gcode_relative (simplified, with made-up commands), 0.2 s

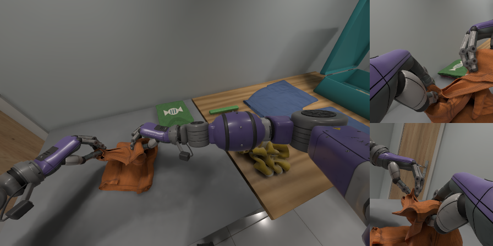R 435 102 907, -1 69 -72, 51 62 59, 0, tips 15 46 122, 24 56 126, 4 56 125, -13 50 122. L 439 223 915, 35 -44 -83, -79 34 -51, 0, tips 16 -45 122, 21 -58 126, 4 -54 125, -13 -51 122. Base. Head -11 47. Camera 174 -16 1283, 67 -14 -73, -20 -98 0

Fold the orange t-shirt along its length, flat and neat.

T1 G91 G1 X8.4 Y-2.3 Z11.0 A-0.7 B3.2 C-0.5 S0.0
T2 G91 G1 X9.7 Y-2.2 Z13.2 A-0.4 B3.3 C0.8 S0.0
